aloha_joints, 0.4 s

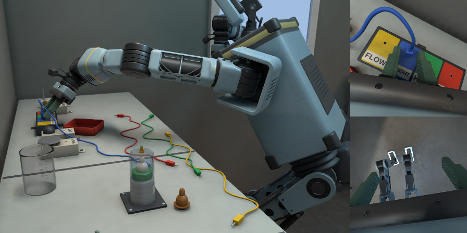R joints 138 46 -72 135 -61 102 -86, 322 -174 1019, 0 0 -100, 0 -100 0, 110. L joints 135 32 -123 55 -112 75 -86, 726 475 920, 30 64 -71, 91 -42 0, 28. Torso joints 340. Base. Camera -265 1306 1273, 46 -84 -29, -87 -48 1
[2.361, 0.555, -2.142, 0.966, -1.951, 1.308, -1.498, 0.26, 2.403, 0.807, -1.264, 2.357, -1.066, 1.776, -1.508, 1.00, 0.340, 0.000, 0.000, 0.000]

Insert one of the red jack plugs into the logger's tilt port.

[2.421, 0.567, -2.128, 1.063, -1.944, 1.386, -1.416, 0.26, 2.402, 0.807, -1.264, 2.357, -1.066, 1.776, -1.508, 1.00, 0.340, 0.000, 0.000, 0.000]
